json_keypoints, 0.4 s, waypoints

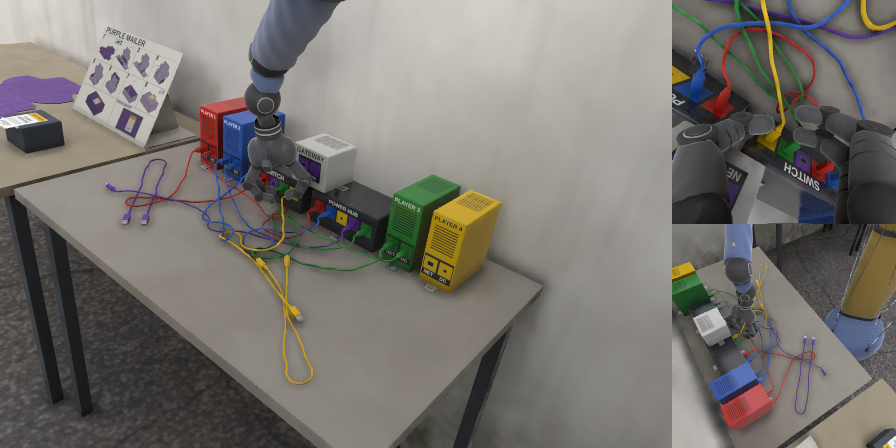R 664 -715 58, 16 -20 -97, 17 97 -17, 23, tips 0 -23 159, 15 22 160, -15 23 161. Base. Camera -518 -732 673, 86 -9 -50, -4 -99 11
{"arm": {"points": [644.8, -691.8, 174.2, 660.3, -736.0, 61.7, 667.7, -694.4, 54.5], "thumb": [0.0, -23.1, 158.5], "index": [15.2, 21.9, 159.7], "middle": [-15.2, 22.7, 161.1]}, "base": [0.0, 0.0, 0.000]}

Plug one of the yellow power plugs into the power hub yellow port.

{"arm": {"points": [597.5, -689.9, 211.3, 607.9, -724.5, 94.8, 607.8, -681.3, 90.1], "thumb": [0.0, -22.9, 158.5], "index": [15.2, 21.8, 159.7], "middle": [-15.2, 21.9, 160.1]}, "base": [-0.2, 0.1, -0.001]}
